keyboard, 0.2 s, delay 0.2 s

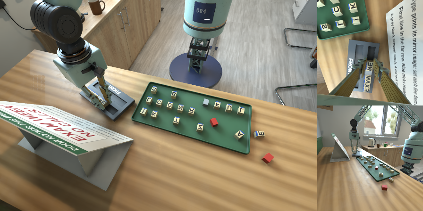R -258 541 394, 0 100 0, -63 0 -78, 27. Camera 592, -4 83 56, 100 5 0

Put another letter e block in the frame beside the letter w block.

> a1 w1 x10
